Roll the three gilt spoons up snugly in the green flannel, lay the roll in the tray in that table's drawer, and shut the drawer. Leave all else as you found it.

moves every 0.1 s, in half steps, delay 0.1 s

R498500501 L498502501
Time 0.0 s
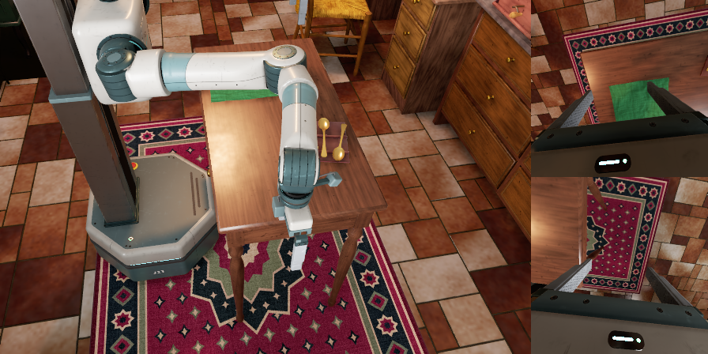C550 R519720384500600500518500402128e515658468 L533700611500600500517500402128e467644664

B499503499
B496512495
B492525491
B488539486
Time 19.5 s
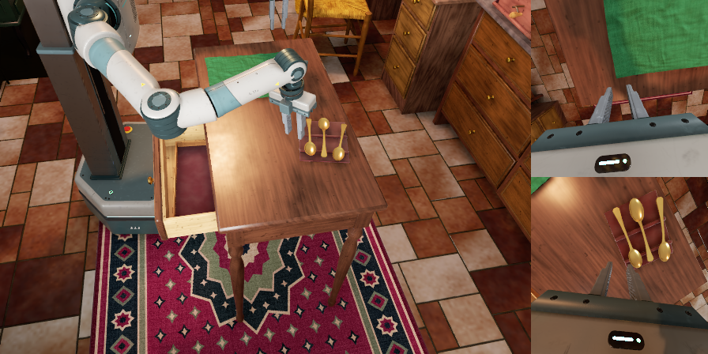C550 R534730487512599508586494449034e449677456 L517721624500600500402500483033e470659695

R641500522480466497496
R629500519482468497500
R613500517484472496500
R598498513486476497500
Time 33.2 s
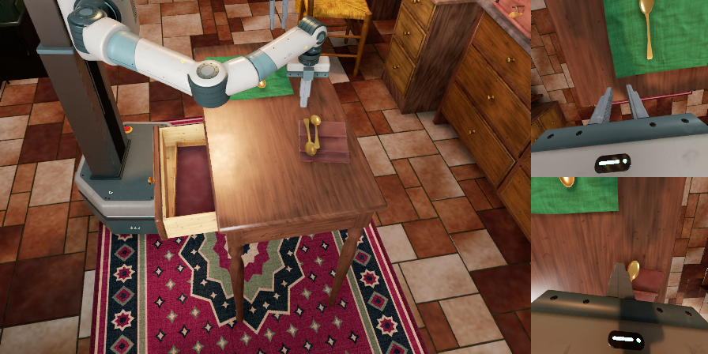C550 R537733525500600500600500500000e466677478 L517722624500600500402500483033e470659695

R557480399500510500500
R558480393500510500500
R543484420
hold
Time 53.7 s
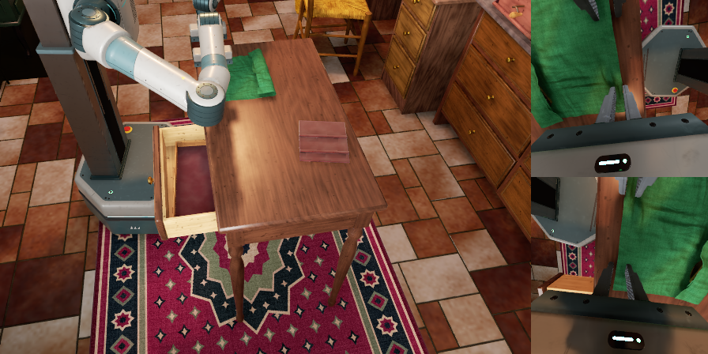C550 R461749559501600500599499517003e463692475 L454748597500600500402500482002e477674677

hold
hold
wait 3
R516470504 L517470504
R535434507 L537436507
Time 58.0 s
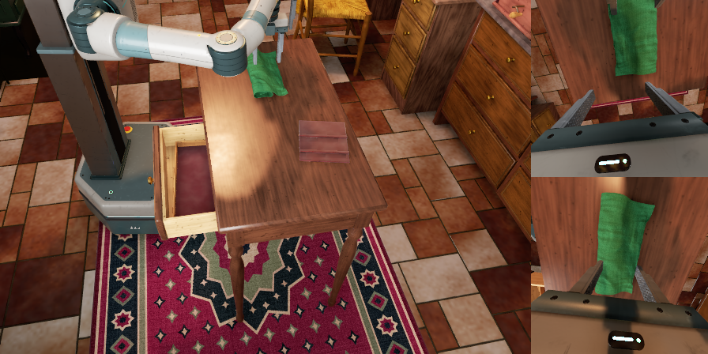C550 R504730582500600500599500517077e477669502 L513722627498600499402497483128e468661699

R477502509 L463458573
R491502502
L490492514
hold
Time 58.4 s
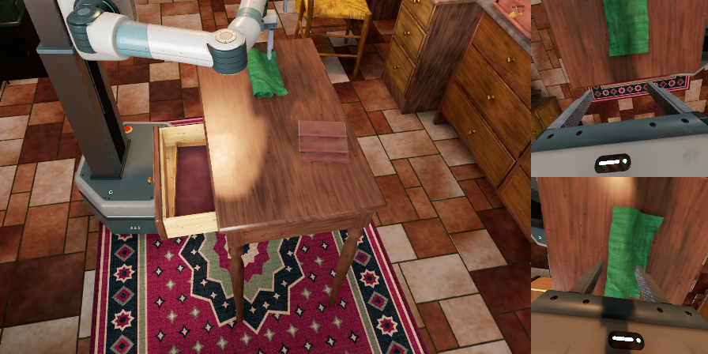C550 R498730585500600500599500517077e477669502 L506714640500600500402500483128e461657711

hold
hold
R496536499
R497570497
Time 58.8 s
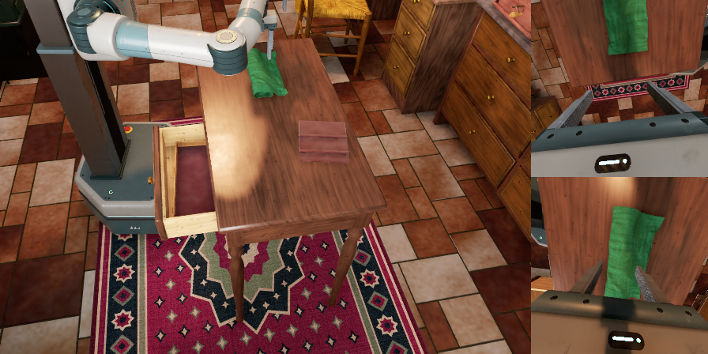C550 R498730585500600500599500517077e477669503 L506714640500600500402500483128e461657712

R495592497
R497588497
R497570497
R498550500
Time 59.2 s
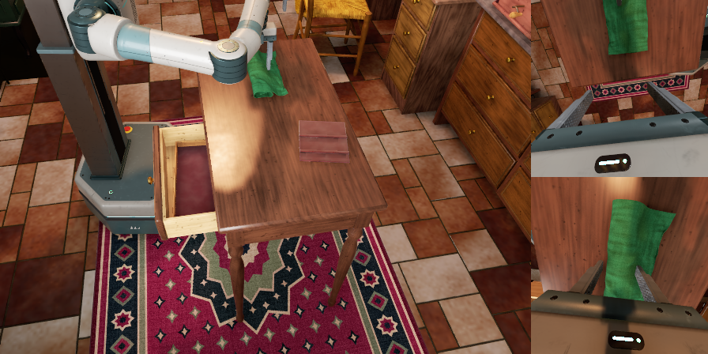C550 R498743584499600500599501517077e477676502 L506714640500600500402500483128e461657711

R499532498
R498518500
R498510500
hold
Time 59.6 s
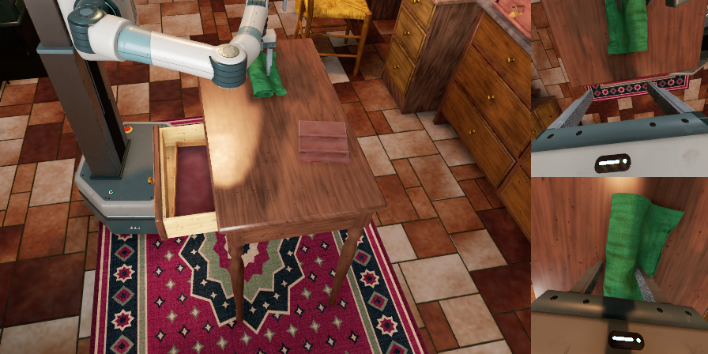C550 R498748584500600500599500517077e477680502 L506714640500600500402500483128e461657711

hold
R498502500500500498460
R498502500500500498460
R498500500500500500460
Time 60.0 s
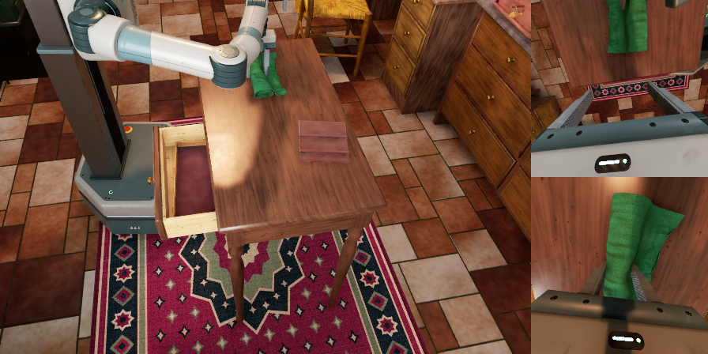C550 R497748584500600500599500517037e477681502 L506714640500600500402500483128e461657711

R498500500500500500490
R498500500500500500490
R498500500500500500490
R498502500500500500491
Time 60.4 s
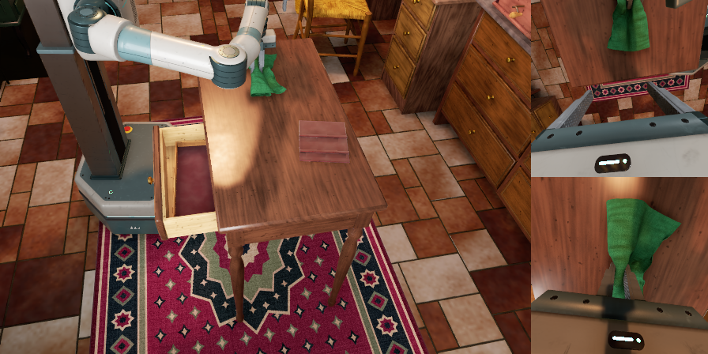C550 R497748584500600500599500517018e477681502 L506714640500600500402500483128e461657711

R499502498500500500491
R498498500500500500491
R499492498
R498470500
R498436500
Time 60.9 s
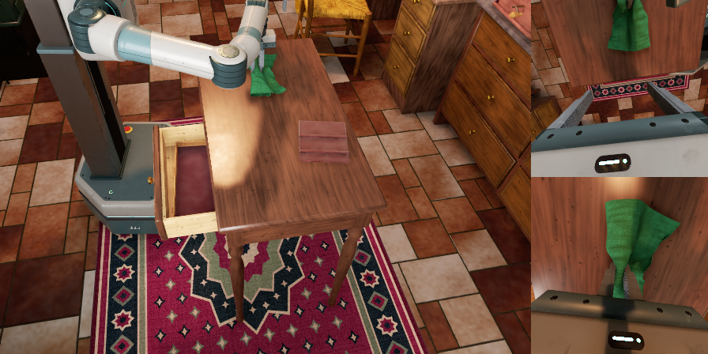C550 R498747584500600500599500517018e477680502 L506714640500600500402500483128e461657711

R499406498e502438500 Le503502497
R498386493
R492384473
R485394445
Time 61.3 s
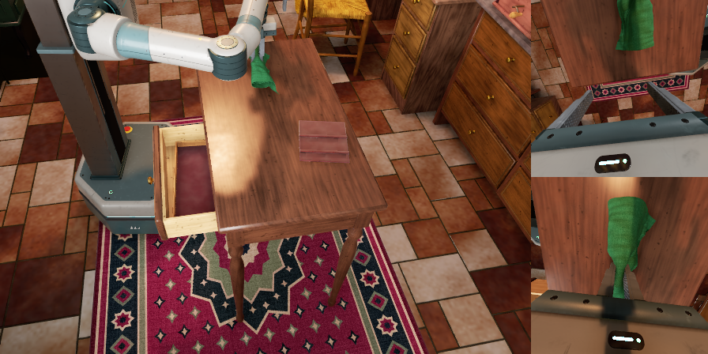C550 R498734584500600500599500517018e477673502 L506714640500600500402500483128e461657711

R476420409
R469448381500498502500
R465474363
R463488352499498504500e433496374
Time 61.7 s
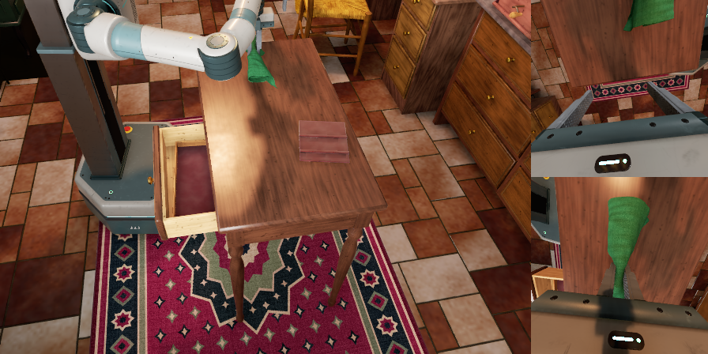C550 R494721570500600500598500518018e473665491 L506714640500600500402500483128e461657711

R464494350e425500373
R461496352499500504500e418500378
R457496353499500504500e412502385
R451500353499500506500
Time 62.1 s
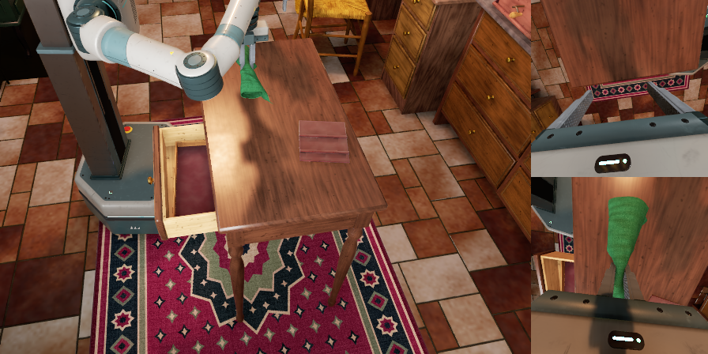C550 R488720544498600500598502518018e458666466 L506714640500600500402500483128e461658711

R444502356498502508500
R435506359498502510500
R425510365498502510500
R417514372497502512500
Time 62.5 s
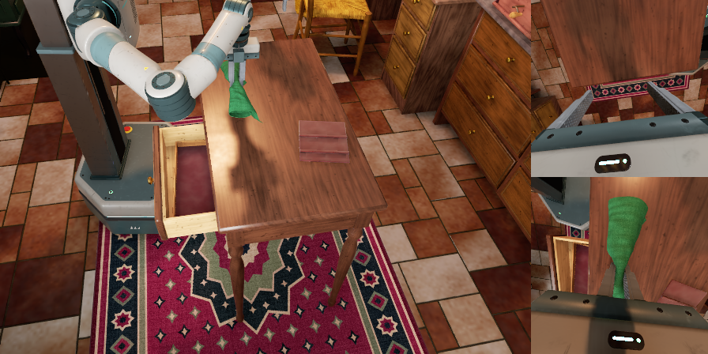C550 R480720524495600500598505517018e446667453 L506714640500600500402500483128e461658711

R408518375497504514500
R400522382496504516500
R394524388496506517500e380506436
R389526393496506517500
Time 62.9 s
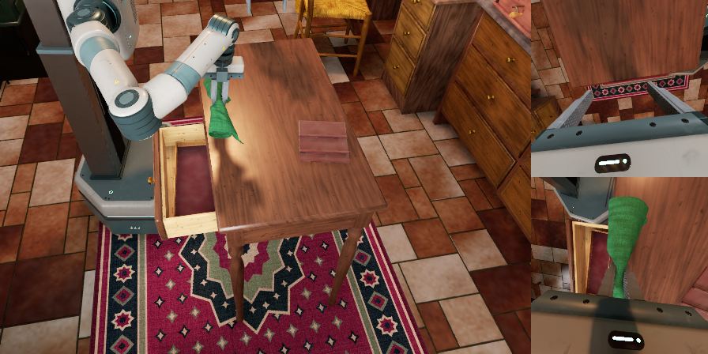C550 R466723505488599499598512516018e427670439 L506714640500600500402500483128e461658711

R386526397495506519500 L498502501
R384528398497506520500
R381528399497506520500
R383528400497506520500
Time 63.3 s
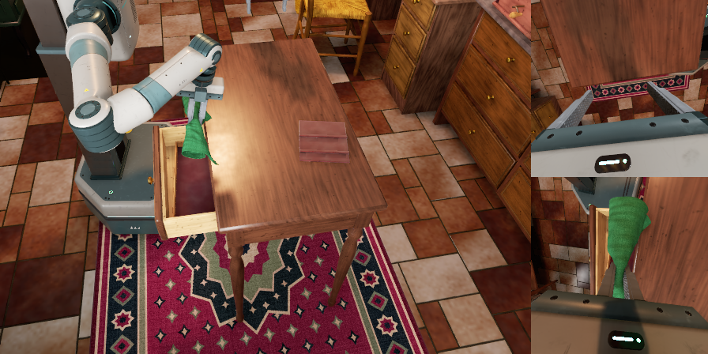C550 R448727488478597498597522512018e406671431 L506714640500600500402500483128e461658711

R401524417496504516500
R435514446497502512500
hold
hold
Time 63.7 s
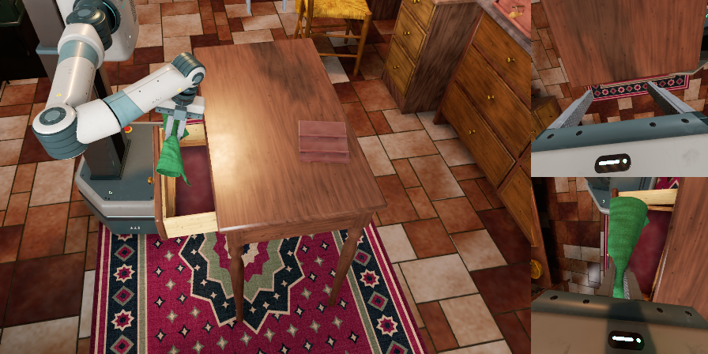C550 R434731475470595497595530510018e386673427 L506714640500600500402500483128e461658711

hold
R498500501
hold
hold
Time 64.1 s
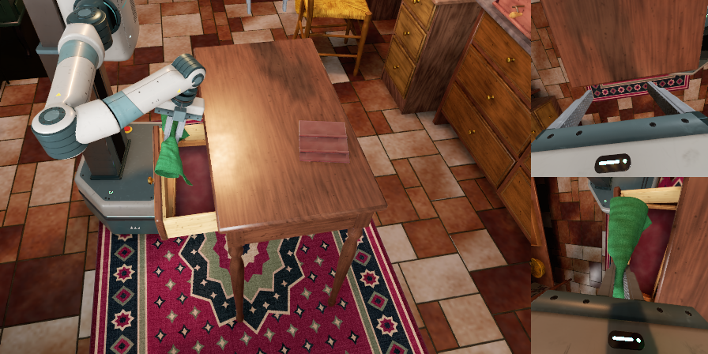C550 R433731475469595497595531510018e386673427 L506714640500600500402500483128e461658711

hold
R497500503
hold
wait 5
R498536501499500506500
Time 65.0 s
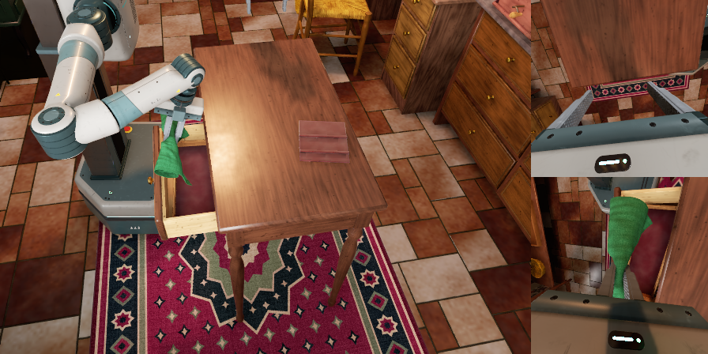C550 R433731475469595497595531509018e386673427 L506714640500600500402500483128e461658711

R496574501499500512500
R494606500497500518500
R494618499497500518500
R496618501497500518500
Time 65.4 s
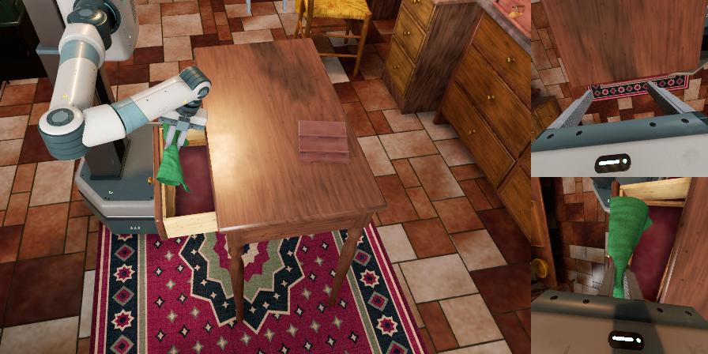C550 R433742475462593496592538509018e389674427 L506714640500600500402500483128e461658711

R498612501498500514500
R508600502499500504500
R520588503500500492500
R538574506502500478500
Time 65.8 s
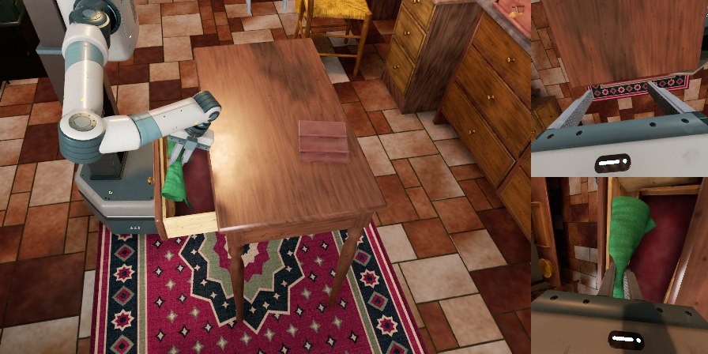C550 R433759475456590496589544509018e396679428 L506714640500600500402500483128e461658711

R554566508503500466500
R564558508505500456500
R564556508505500450500
R556550506505500448500
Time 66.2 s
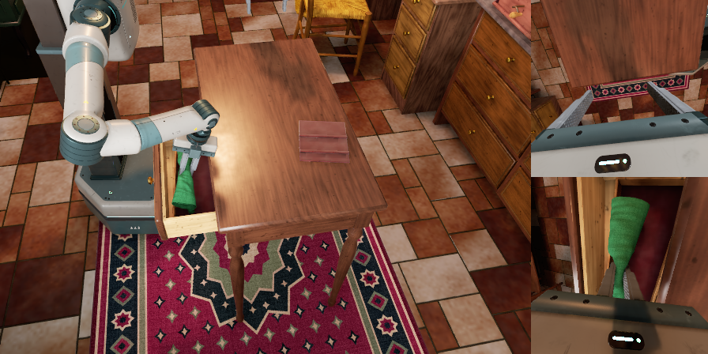C550 R441770476472596497595528509018e397680428 L506714640500600500402500483128e461658711

R546544506505500450500
R530532505504500462500
R516522504504500476520
hold
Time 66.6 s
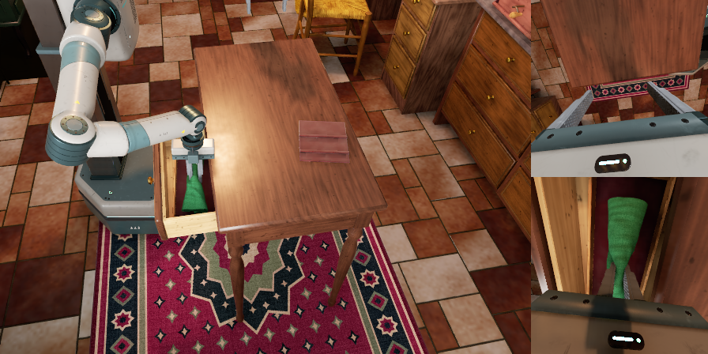C550 R449777477498600500600502510018e389679427 L506714640500600500402500483128e461658711

R502506500501500494500
R500502502
R498494501
R498460501
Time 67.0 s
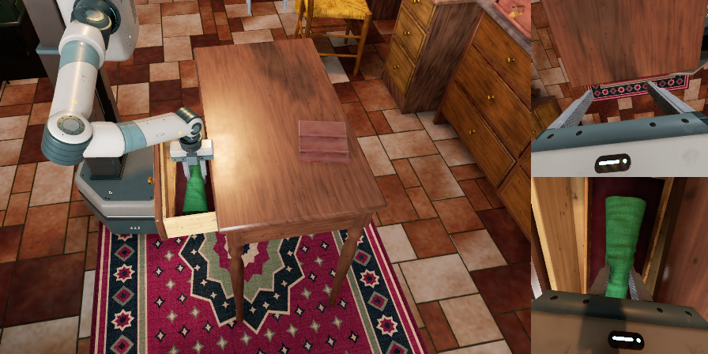C550 R449778477500600500600500510038e388679427 L506714640500600500402500483128e461658711

R496422501499500498500
R492390500499500496500
R484380498501500494497
R461388490508498494500
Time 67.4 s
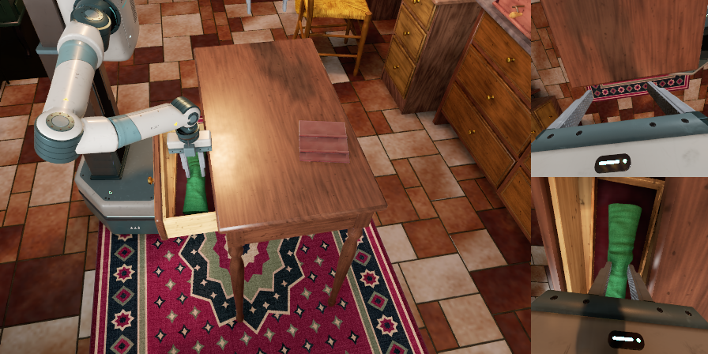C550 R448763477502600500600498510035e382675426 L506714640500600500402500483128e461658711

R435406481512496495500e374472501 Le500498500
R404430471518494494500e333476509
R383452466522494493500
R373466463524494494500
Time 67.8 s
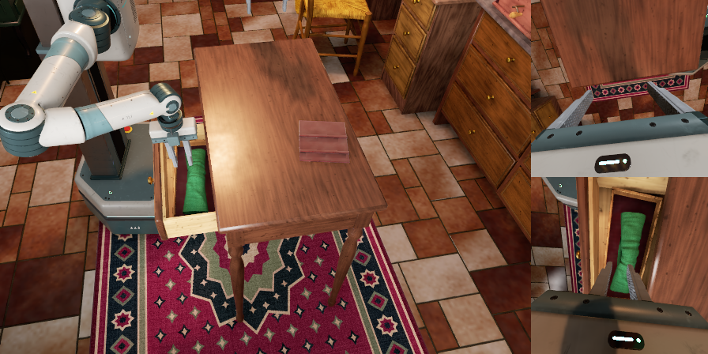C550 R436750473506600508599493512035e358671427 L506714640500600500402500483128e461657711

R369472462524494494495
R369472462524494494500e311482569
R377474464524494494500e332488575
R409480475e380496558
